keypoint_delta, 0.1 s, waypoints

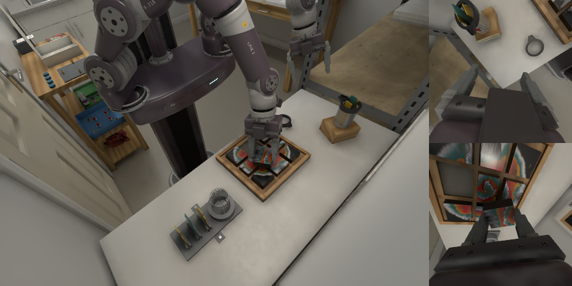R 88 526 379, 3 95 -31, 90 -16 -40, 55. L 277 434 638, 26 94 -23, -93 31 20, 94. Base. Camera 611, -9 77 63, 99 12 0

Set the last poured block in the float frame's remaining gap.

R509513562466490538422510503 L500500499499500500499500500 B500500500
